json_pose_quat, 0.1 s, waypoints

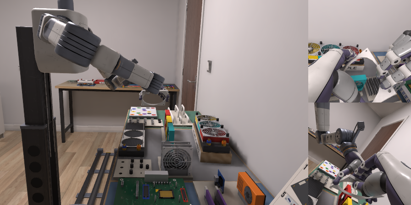R 441 -99 1113, 1 70 -71, 0 71 70, 3, tips 15 37 125, 25 54 126, 6 56 125, -10 43 55, -22 42 51. L 476 -67 1070, 9 -75 -66, -100 -6 -7, 96, tips 15 22 117, 21 -111 121, 4 -107 125, -12 -109 120, -28 -102 104. Base. Camera 419 -1158 1299, 5 97 -22, 100 -4 3
{"right": {"position": [0.441, -0.099, 1.113], "rotation": [0.003, 0.000, 0.925, 0.381], "gripper": 0.003, "thumb": [0.015, 0.037, 0.125], "index": [0.025, 0.054, 0.126], "middle": [0.006, 0.056, 0.125], "ring": [-0.010, 0.043, 0.055], "little": [-0.022, 0.042, 0.051]}, "left": {"position": [0.476, -0.067, 1.070], "rotation": [0.259, 0.651, -0.635, 0.323], "gripper": 0.096, "thumb": [0.015, 0.022, 0.117], "index": [0.021, -0.111, 0.121], "middle": [0.004, -0.107, 0.125], "ring": [-0.012, -0.109, 0.120], "little": [-0.028, -0.102, 0.104]}, "base": [0.000, 0.000, 0.000]}

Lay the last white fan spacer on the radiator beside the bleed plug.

{"right": {"rotation": [0.004, -0.003, 0.926, 0.377], "gripper": 0.017, "thumb": [0.015, 0.029, 0.124], "index": [0.026, 0.065, 0.125], "middle": [0.006, 0.064, 0.125], "ring": [-0.010, 0.042, 0.056], "little": [-0.022, 0.041, 0.052]}, "left": {"thumb": [0.015, 0.020, 0.118], "index": [0.021, -0.105, 0.123], "middle": [0.004, -0.100, 0.126]}}
